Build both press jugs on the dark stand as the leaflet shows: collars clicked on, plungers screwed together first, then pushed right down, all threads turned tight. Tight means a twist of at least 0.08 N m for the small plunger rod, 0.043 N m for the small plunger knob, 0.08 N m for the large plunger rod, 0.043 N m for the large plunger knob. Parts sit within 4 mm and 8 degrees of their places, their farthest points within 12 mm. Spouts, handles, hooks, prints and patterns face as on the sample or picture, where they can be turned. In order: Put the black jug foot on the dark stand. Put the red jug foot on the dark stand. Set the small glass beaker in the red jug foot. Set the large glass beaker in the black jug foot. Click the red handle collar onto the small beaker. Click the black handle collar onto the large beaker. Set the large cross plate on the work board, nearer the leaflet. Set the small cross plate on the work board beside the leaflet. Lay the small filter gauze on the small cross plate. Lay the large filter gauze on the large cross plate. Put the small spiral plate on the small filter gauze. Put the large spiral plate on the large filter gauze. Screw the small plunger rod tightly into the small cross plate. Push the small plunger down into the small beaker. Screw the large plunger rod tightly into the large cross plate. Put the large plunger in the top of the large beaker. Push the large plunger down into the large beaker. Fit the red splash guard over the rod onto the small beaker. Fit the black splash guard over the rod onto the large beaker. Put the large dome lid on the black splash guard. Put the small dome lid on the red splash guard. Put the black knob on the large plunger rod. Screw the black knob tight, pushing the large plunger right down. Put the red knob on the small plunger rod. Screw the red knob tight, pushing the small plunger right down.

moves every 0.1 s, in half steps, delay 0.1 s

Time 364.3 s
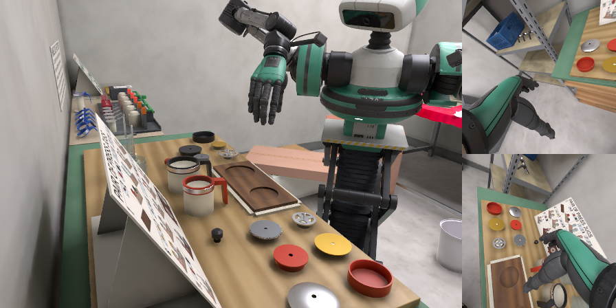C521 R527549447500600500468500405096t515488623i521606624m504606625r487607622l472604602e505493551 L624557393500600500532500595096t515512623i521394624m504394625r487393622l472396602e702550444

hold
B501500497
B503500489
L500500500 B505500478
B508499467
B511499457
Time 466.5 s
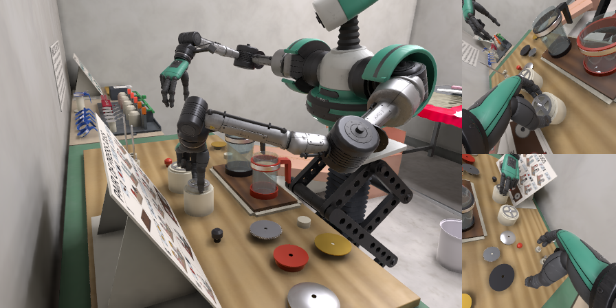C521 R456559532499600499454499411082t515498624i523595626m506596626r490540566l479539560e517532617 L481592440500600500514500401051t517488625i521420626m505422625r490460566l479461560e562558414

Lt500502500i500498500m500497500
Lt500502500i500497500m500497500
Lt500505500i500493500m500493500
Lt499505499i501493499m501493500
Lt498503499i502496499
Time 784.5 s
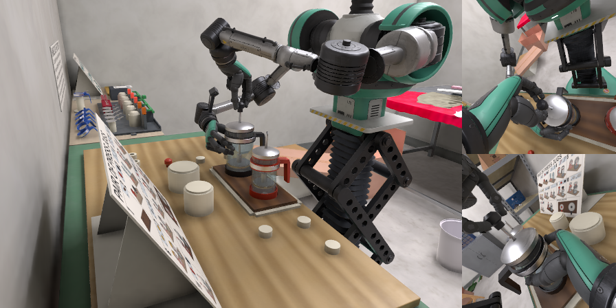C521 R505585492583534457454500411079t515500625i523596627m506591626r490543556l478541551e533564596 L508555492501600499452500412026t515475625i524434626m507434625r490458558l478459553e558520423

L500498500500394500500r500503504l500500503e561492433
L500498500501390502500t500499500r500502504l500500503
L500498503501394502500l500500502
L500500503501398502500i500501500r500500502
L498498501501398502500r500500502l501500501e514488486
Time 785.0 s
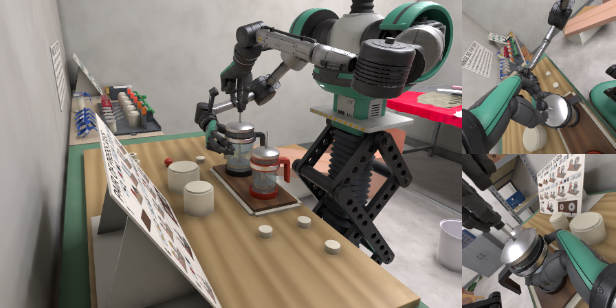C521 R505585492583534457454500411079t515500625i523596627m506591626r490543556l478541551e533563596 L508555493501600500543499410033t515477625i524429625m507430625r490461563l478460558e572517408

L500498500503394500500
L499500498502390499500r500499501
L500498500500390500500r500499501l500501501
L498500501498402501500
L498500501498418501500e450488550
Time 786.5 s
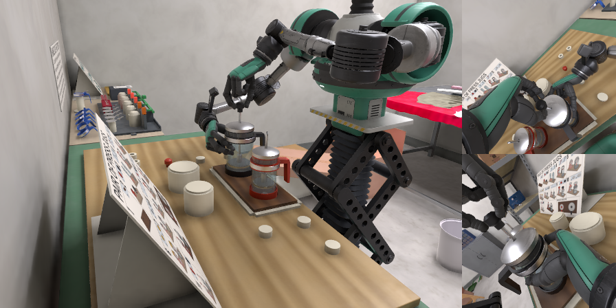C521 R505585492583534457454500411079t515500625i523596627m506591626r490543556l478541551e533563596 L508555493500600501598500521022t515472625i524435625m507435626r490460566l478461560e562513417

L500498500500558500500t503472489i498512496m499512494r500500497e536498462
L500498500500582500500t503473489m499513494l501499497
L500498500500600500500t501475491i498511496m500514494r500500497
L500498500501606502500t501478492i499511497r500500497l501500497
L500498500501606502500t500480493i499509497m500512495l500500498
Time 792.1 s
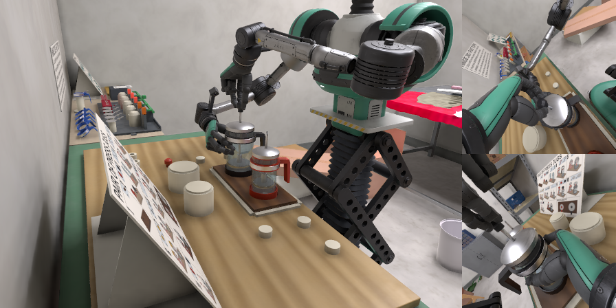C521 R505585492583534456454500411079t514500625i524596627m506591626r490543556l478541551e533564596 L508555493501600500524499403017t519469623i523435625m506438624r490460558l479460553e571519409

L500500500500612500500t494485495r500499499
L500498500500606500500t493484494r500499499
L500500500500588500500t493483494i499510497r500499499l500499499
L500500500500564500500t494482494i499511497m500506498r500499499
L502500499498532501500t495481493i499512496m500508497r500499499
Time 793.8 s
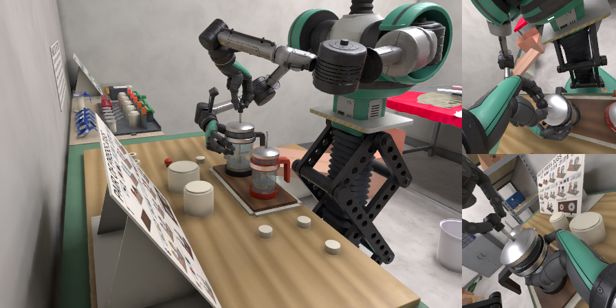C521 R505585492583534457454500411079t515500625i524596627m506591626r490543556l478541551e533564596 L508555492501600500447500415023t517472624i524433625m505434625r490457556l478458551e556519425

L501498502500404500500t499503500i500499500m500497500r500502503l500500502e556498433
L501500502500394500500t499502500m501498500r500502506l501502505
L501498502501392502500i499500500m501498500r500501505l500501503
L501500502501394502500r500500503l501502505
L500498500501400502500t499501501r500500502l500501504
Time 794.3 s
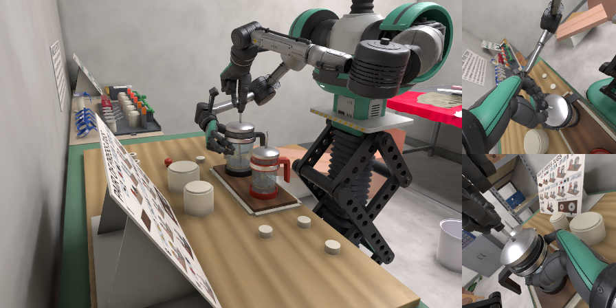C521 R505585492583534457454500411079t515500625i524596627m506591626r490543556l478541551e533563596 L508555493501600500534499406030t516476624i524431625m506430625r490459561l478459555e569518410

L500500500503410500500r500500502
L500500500503424500500i500499500r500500502e506476492
L500500500500448500500r500500502l501500501
L500498500500476500500r500500502
Lr500500502
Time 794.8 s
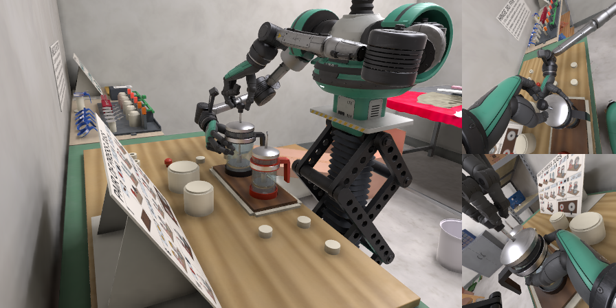C521 R505585492583534457454500411079t515500625i524596627m506591626r490543556l478541551e533564596 L508555493500600501584500446032t515477625i523430625m506430625r490459564l479461559e573513406

hold
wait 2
Lt500495500i500502501m500502501
L500500500500502500500t500494500i500503501m500504501
L500500500500508500500t500494500i500504500m500505500
L500500500500518500500t500498500i500504500m500503500
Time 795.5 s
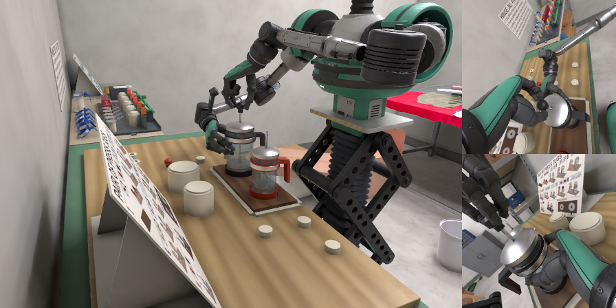C521 R505585492583534457454500411079t515500625i524596627m506591626r490543556l478541551e533564596 L508555493500600501584500446027t515473625i523431626m506431626r490459566l479461559e573513406

L500498500500536500500t501490497i500505498m500504498r500500499
L500498500500556500500t502480493i499509497m500508496r500500497l500500498
L500500500500576500500t502477492i499511497m500510496
L501498502500592500500t501475490i498513496m499511495r500500497l500500497
L500498500500602500500t498475490i498515496r500500497
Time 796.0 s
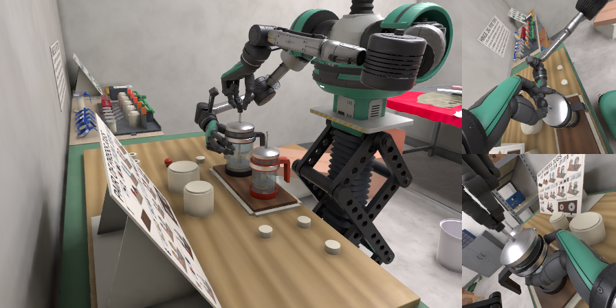C521 R505585492583534457454500411079t515500625i524596627m506591626r490543556l478541551e533564596 L508555492501600500556500417018t519468624i523434625m506437624r490459563l479461558e573515406

L500498500500606500500t495476491m500508497l501499498
L500498500501610502500t493478491i499515495m501506497r500500497l501499498e442510562
L500500500501610502500t492480492i499514495m501505498l500499498
L500500500500596500500t491484494i500510497m500504499r499500497l500500498
L500500500497576500500t490485495m500503499l500500498
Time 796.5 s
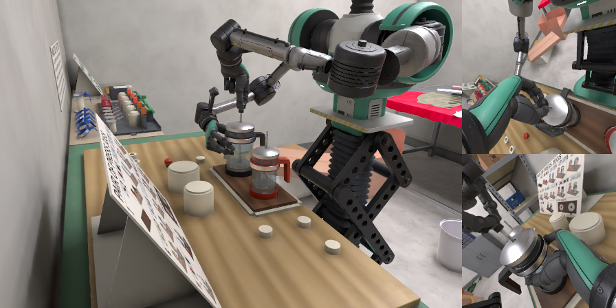C521 R505585492583534456453500412079t515500625i524596627m506591626r490543556l478541551e533563596 L508555492501600501465501406017t521468624i523434625m506438624r491459559l479460554e560519420

L502500499498548501500t492486495r500499498l500499498
L502500499t494487496i499509498
Lt495488496i499508498l500499499
Lt497488496i499507498r499499499
Lt497489496i499506498m500504498
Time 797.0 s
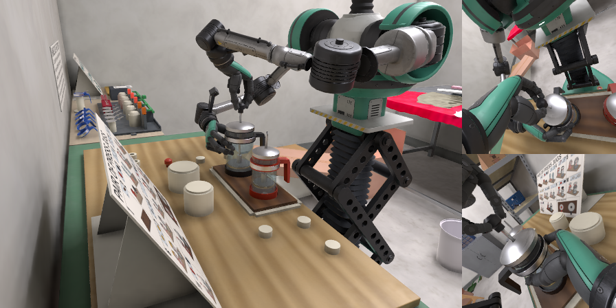C521 R505585492583534456453500411079t515500625i524596627m506591626r490543556l478541551e533563596 L508555492501600501433501426018t515469624i524435625m506436625r490459557l478459552e555519428

Lt499496498i500502499m500502499r500499500
Lt500501500i500499500m500499500r501501501e499490498
L500498500498494501500i500499500
L500498500500486500500t500501500i500498500m500498500
L502500499500468500500t500502500i500498500m500497500
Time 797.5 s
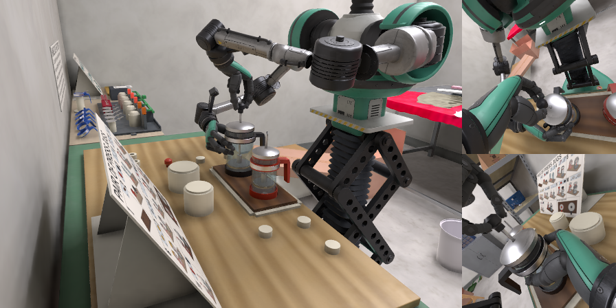C521 R505585492583534456454500411079t515500625i524596627m506591626r490543556l478541551e533563596 L508555492500600500434500425021t515470624i524433625m506435625r491459557l478458552e555518428

L502500499500446500500t500505500i500496500m500495500l500500501
L501498502500424500500t500505500r499500503l500502504
L501498502500404500500i500499500r499501504l500501503e554498434
L501498502500394500500t500502500r499499505l501502505
L501498502501392502500r500500505l501501504
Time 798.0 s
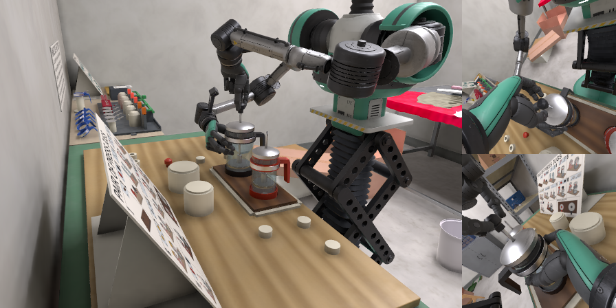C521 R505585492583534457454500411079t515500625i524596627m506591626r490543556l478541551e533563596 L508555492501600499485499401031t515476624i524429625m506430625r490459560l478460554e563519416

L501500502501396502500r500500504l501501504e548472455
L500500500503400500500r500501503l500500502
L498500501503410500500l500500501
L498500501501422502500r500500501
L500500500500448500500
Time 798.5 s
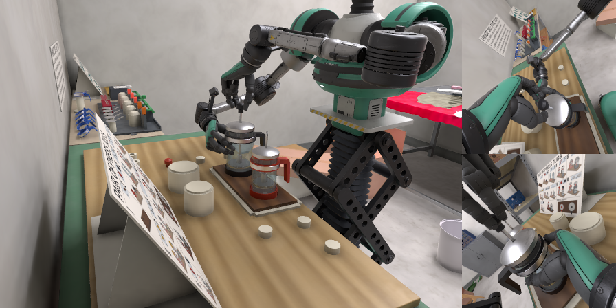C521 R505585492583534457454500411079t515500625i524596627m506591626r490543556l478541551e533563596 L508556493501600500570500428031t515476624i524430625m506429625r490460565l479461559e574513406

L500498500500476500500
hold
L500500500
hold
Lt500496500i500504500m500504500
hold
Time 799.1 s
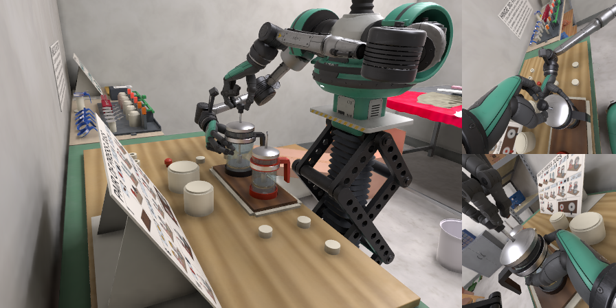C521 R505585492583534457454500411079t515500625i524596627m506591626r490543556l478541551e533563596 L508556492500600500585500447031t515476624i524430625m506429625r490460566l479461559e573511406

L500500500500506500500i500504500m500504500
L500498500500514500500t500497500i500504500m500504500
L500498500500528500500t500501500i500499500m500499500
L501498502500548500500t501490498i499504499m500503499r500500499l500500499
L501500502500570500500t502474491i498511496m500510495r500500497l500500497
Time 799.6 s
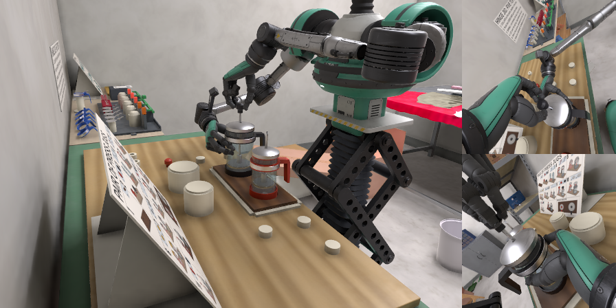C521 R505585492583534457454500411079t515500625i523596627m506591626r490543556l478541551e533563596 L508555493500600500578500438023t515473624i524435625m506435625r490460566l479461559e574512406

L500500500500586500500t505461482i497520493m499519492l501500497
Rt503550492i500488502 L500500500500598500500i497520492r500500497
L500498500500604500500t501466484i498521493m500515494r500500497l501499498
L500498500500608500500t498469486i498520493m501512495l501499498e444512555
L500498500500610500500t494473489i499517495m501509496r500500497l500500498
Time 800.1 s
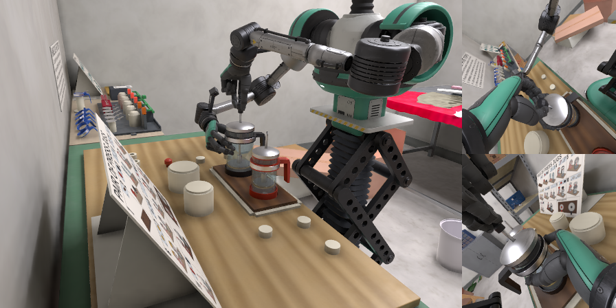C521 R505585492583534456454500411078t515500625i523595627m506591626r490543556l478541551e533563596 L508556492501600500512500401015t522468623i522435625m505440623r490460562l479461556e568518411

L500500500500602500500t492478491i498514496m500506497l500500498
L500500500500586500500t489484494i500511497m500503498r500499497l500500498
L502500499498560501500t489489496i500508498m500502499l500499498e467490548
L502498499498530501500t491492497i500507498m500502499r500499498l500499498
Lt494493498i499507498r500499498
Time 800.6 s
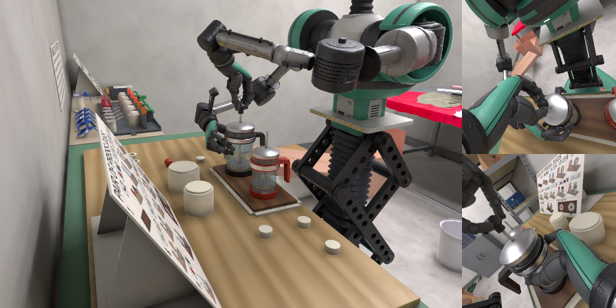C521 R505585492583534456453500411078t515500625i523595627m506591626r490543556l478541551e533564596 L508556492501600501436501423018t517469623i524435625m506437624r490459558l479460553e555518427

Lt496491498i499507498l500499499
Lt498487496i498509497m500505498r499499499
Lt499493498i499505499m500503499r500499500
Lt500499500i500501500m500501500r500500501l500501500
Rt501550492 L500500500500496500500t500501500i500499500m500499500
L500500500500490500500t500502500i500498500m500498500
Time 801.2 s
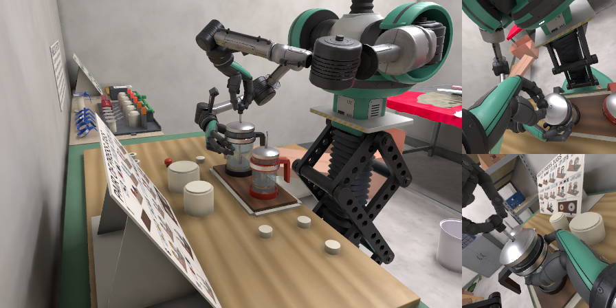C521 R505585492583534456454500411078t515500625i523596627m506591626r490543556l478541551e533563596 L508556492500600500433500426019t514470624i524435625m506437625r490458556l478459551e554518428

L502500499500476500500t500502500i500498500m500497500
L503500500500454500500t500503500i500497500m500497500
L501498502500432500500t500503500i500496500m500496500e537502448
L500498500500412500500t500503500i500497500r500500502l500500502
L500498500500398500500t500503500r500500504l501501503e559486430
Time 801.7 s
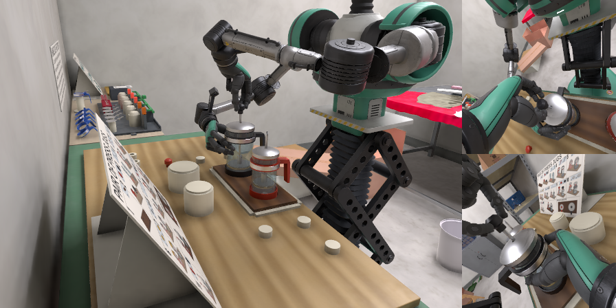C521 R505585492583534457454500411078t515500625i523596627m506591626r490543556l478541551e533563596 L508556492501600500461500408027t514474624i524431625m506433625r490458557l478459551e559519421

L501500502501392502500t501502500m500499501r500501503l501502504
L501498502501394502500m500499501r500503504l501501505
L501498502501398502500r500502504
L500500500503404500500
L500500500503416500500l500500502
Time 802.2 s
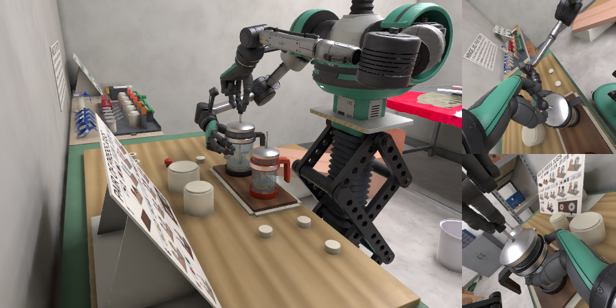C521 R505585492583534457454500411078t515500625i523596627m506591626r490543556l478541551e533564596 L508556492501600499551499414031t515476624i524430625m506430626r490461563l479461557e573513407

L500500500501436502500r500499502
L498500501500466500500
hold
L500498500500498500500
hold
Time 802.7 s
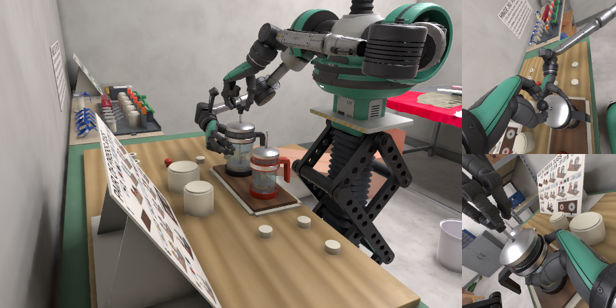C521 R505585492583534457454500411078t515500625i523596627m506591626r490543556l478541551e533564596 L508556493500600501585500447031t515476624i524430625m506430626r490460566l478461559e573510406

hold
hold
Li500502500m500502500
L500500500500502500500t500496501i500506500m500506500
L500500500500508500500
Rt500550492 L500500500500518500500t500496500i500505500m500505500
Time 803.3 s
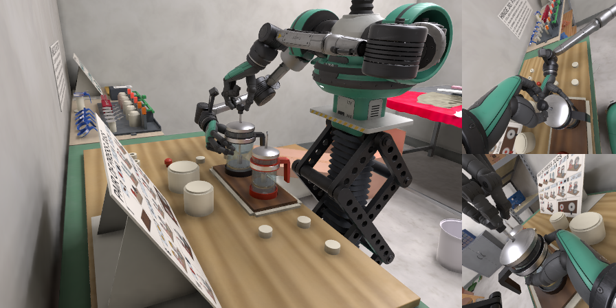C521 R505585492583534457454500411078t515500625i523596627m506591626r490543556l478541551e533564596 L508556492500600501584500446026t515475625i524433626m506434626r490460566l478461559e573510406

L501500502500538500500t500496499i499502499m500502499
L501500502500556500500t501488497i499505499m500505498r500500498l500500499
L500500500500576500500t501482494i498508497m500507496r500500497l501500497
L500498500500592500500t501478493i499511497m500509496
L500498500500602500500t498481493r500500497l501499497e463522534
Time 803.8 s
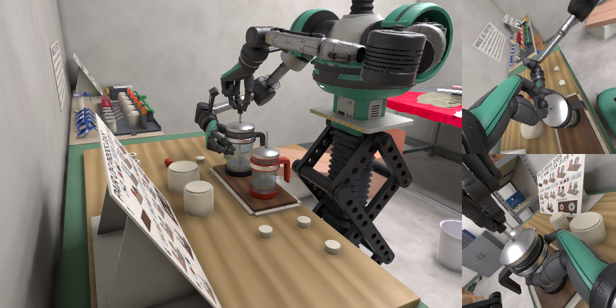C521 R505585492583534457454500411078t514500625i523595627m506591626r490543556l478541551e533564596 L508556493501600500549500413018t518470624i523436625m506438624r490460563l479461557e573513406

L500498500500606500500r500500497l501499498
L500498500500610500500t494483494m500506497l500500498
L502500499500610500500t492485495i498511496m500505498r500500497l500500498
L500500500500596500500t492487496i498510497m500504499l500500498e446496569
L500500500498576501500t493488496i498508497r499499497l500499498
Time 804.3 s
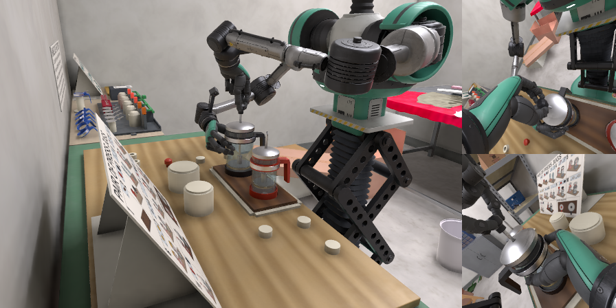C521 R505585492583534456453500411078t514500625i523596627m506591626r490543556l478541551e533563596 L508556492501600501456501410017t519469624i524436625m506438624r491460559l479460554e560518420

L502500499498546501500t493488496m500504498l500499498
L502498499498520501500t495489496i499507498
Lr500499499l500499499
Lt496486496i499508498m500505498
Lt497483494i499510497m500507497r500498499
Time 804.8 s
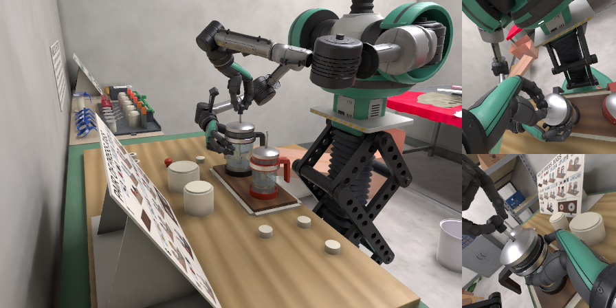C521 R505585492583534456454500411078t514500625i523596627m506592626r490543556l478541551e533563596 L508556492500600500433500426018t516470624i524436625m506438624r490458556l478458551e555517428

Lt497482494
L500498500500500500500t496483494
L500496500
Lt496484495i499509497
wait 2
L500496500500500500500t497491498i499505499m500504499
L500496500500498500500t499498500i500501500m500501500
L501498502500492500500t500501500i500499500m500499500
L503498500500484500500t500501500i500499500m500499500
L502498499500464500500t500502499i500498499m500498499
L500498500500444500500i500497500m500497500e531496453
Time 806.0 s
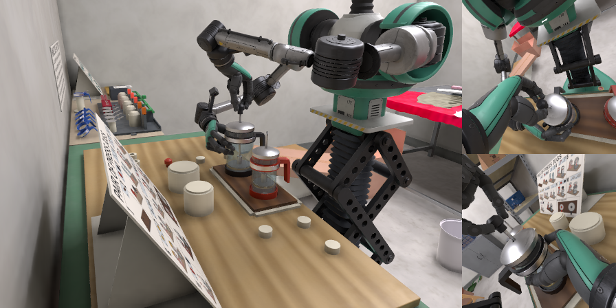C521 R505585492583534456454500411078t514500625i523596627m506592626r490543556l478541551e533563596 L508556492501600500438500422021t516472624i525435625m505436625r490457556l478458551e555517426

L500500500500420500500t500503500i500496500m500496500
L501500502500402500500t500503500
L501498502500392500500m500498500r500501502l500501501
L501498502501392502500t499502500m500498500r500500504e558472444
L501500502501398502500i499499500m501498500r500501503l501502505
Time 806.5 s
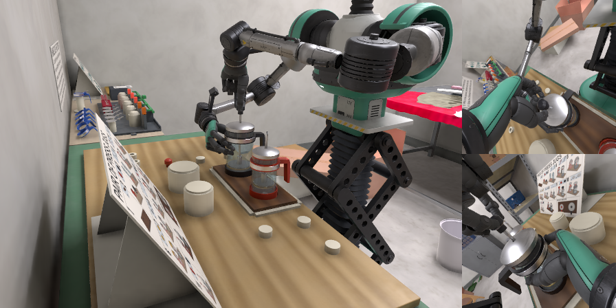C521 R505585492583534457454500411078t514500625i523596627m506591626r490543556l478541551e533564596 L508556492501600499509499400029t516475624i525431625m505432625r490458556l478459551e567516412

L500500500501404502500r500502506l501501503
L500500500503414500500
L500500500503426500500r500501505l500500502
L500500500501450502500r500500502
Lr500500502
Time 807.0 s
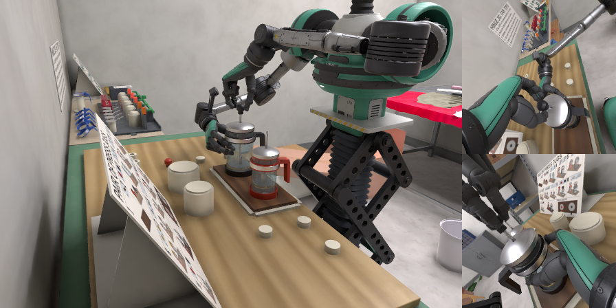C521 R505585492583534457454500411078t514500625i523596627m506591626r490543556l478541551e533564596 L508556492500600501579500439031t515476624i524430625m506430625r490460564l479460556e574508406

Ll500500502
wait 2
Ll501500501
hold
L501502502
Ll500500501
hold
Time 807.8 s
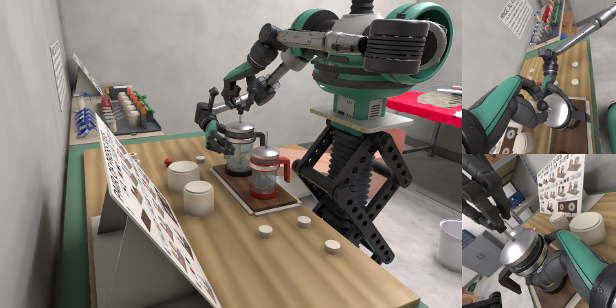C521 R505585492583534457454500411078t514500625i523596627m506591626r490543556l478541551e533564596 L508556493500600501584501446031t515476624i524430625m506430625r490460566l479461559e574508406

hold
Lt500497500i500503500m500503500
L500500500499502498500t500496500i500504500m500504500
L500500500499508498500m500504500
L500498500500516500500t500497500i500504500m500504500
L500498500500536500500t500497500i500504500m500503500
L500498500500556500500t499497500
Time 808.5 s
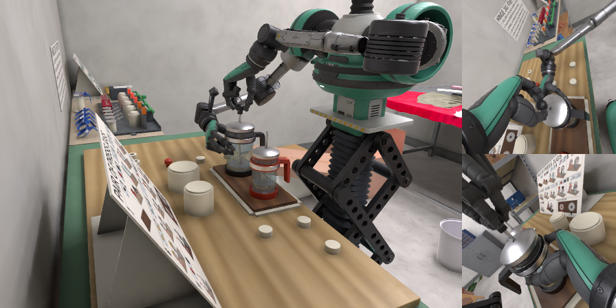C521 R505585492583534457454500411078t514500625i523596627m506591626r490543556l478541551e533564596 L508556493500600500581500441024t516473624i524434625m506435625r490460566l479461560e574508406

L500500500500576500500t500494498m500502499
L500500500500588500500t501479493i499509497m499509496r500499498l500500498
L500500500500598500500t503468486i498515494m499515493r500500497
L500500500500604500500t501471488m499514494r500500497l501500497e453524544
L500498500500608500500t498473489i497516494r500500497
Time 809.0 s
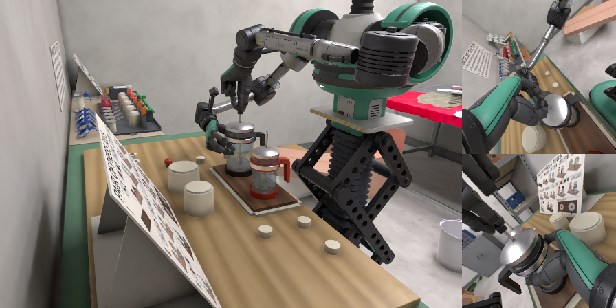C521 R505585492583534457454500411078t514500625i523596627m506591626r490543556l478541551e533564596 L508556492501600500525499403017t519469623i524436625m505438624r490460564l478461558e570514409

L500498500500610500500t495475490m500511495r500500497l501499498
L502500499500598500500t492478492i498515495m501508497r500500497l500500498e443498569
L500500500500580500500t490481493i499513496m501506498r500500497l500500498
L499498498500550500500t490483494i500510497m501505498l500500498
L500498500t490485495i499509498m501505498r500499497l500499498
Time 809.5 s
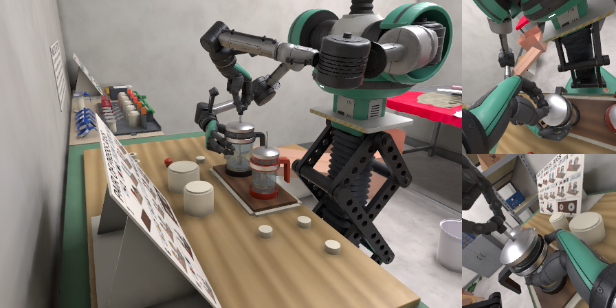C521 R505585492583534456453500412078t514500625i523596627m506592626r490543556l478541551e533564596 L508557492501600500440501420016t521469623i523436625m505439624r490460560l479460555e556516425

L502498499498504501500t490488496i499507498m501505498l500499498
Lt490490497i499508498m501504498l500499498
Lt492490497i499507498r499499499
Lt493491497i500506498m500504498l500499499
Lr499499499
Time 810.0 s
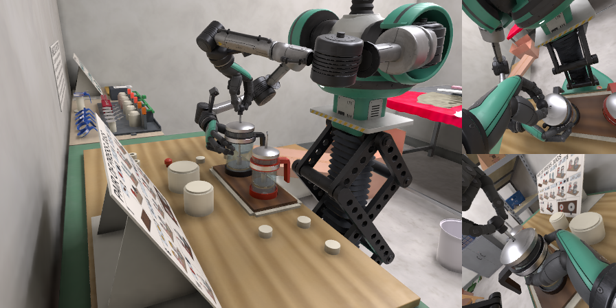C521 R505585492583534456453500412078t514500625i523596627m506592626r490543556l478541551e533564596 L508556492500600500433500425018t516470624i523437625m506437625r490459557l478459552e555516427

Li499504499r500499499
Lt496489497i499505499m500505498r500498499
L500498500t496486496i499506498m500507498
hold
Lt496487496
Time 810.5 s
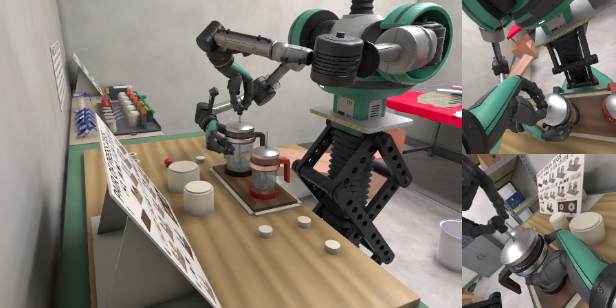C521 R505585492583534456454500411078t514500625i523596627m506592626r490543556l478541551e533564596 L508556492500600500433500425018t515470624i524437625m506437625r490457556l478458551e555516427

Lt498492498i499504499m500504498
Lt499498500i500501500m500501500
L500498500500498500500t500501500i500499500m500499500
L500498500500492500500t500501500i500499500m500498500
L500500500500480500500t499502500i500498500m500498500
L500500500500460500500t500502500i500497500m500497500
L503500500500438500500t500504500i500495500m500496500r500501502l500501501e534496451
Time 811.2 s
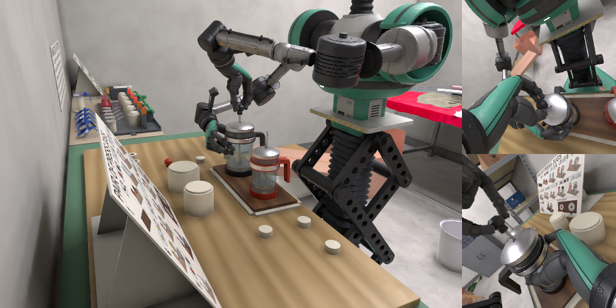C521 R505585492583534457454500411078t514500625i523596627m506592626r490543556l478541551e533564596 L508556492500600500442500419023t515473624i524435625m506434625r490457556l478458551e555516426

L503500500500416500500m500496500r500502505l500500503
L501498502500400500500r500501504l500501504
L501498502501392502500r500502506
L501498502501392502500t500501500r500501505l501503504e554468449
L498498501503398500500l501502503
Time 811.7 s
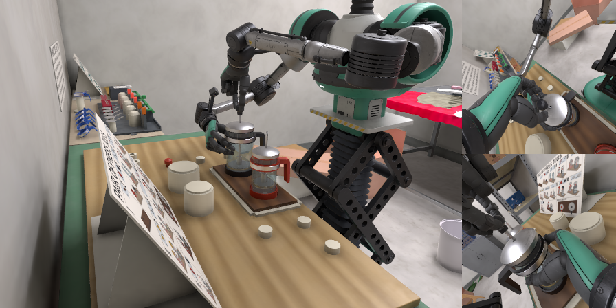C521 R505585492583534457454500411078t514500625i523596627m506592626r490543556l478541551e533564596 L508556492501600499522499403031t515476624i524430625m506430625r490459562l478459555e568515411

L498500501503406500500r500500502l501501503
L501502502501416502500i500499500r500500502
L500500500501430502500l500500502
L500500500501458502500l500500501
L500500500500484500500
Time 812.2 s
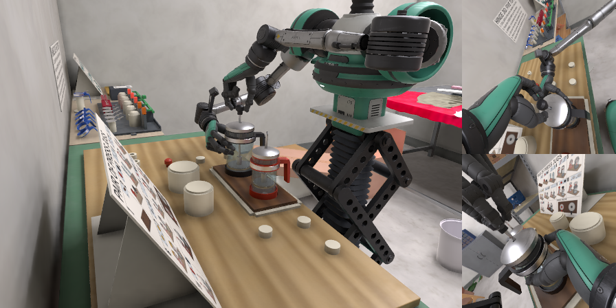C521 R505585492583534457454500411078t514500625i523596627m506592626r490543556l478541551e533563596 L508557492500600501583500444032t515477624i524430625m506430625r490460566l479461559e574507406

hold
hold
Lt500498500i499502500m500502500
L501500502500502500500t500495500i499505500m500505500
L500498500500508500500i500505500m500505500e502494499
L500498500500518500500t500496500i500505500m500505500e503498497
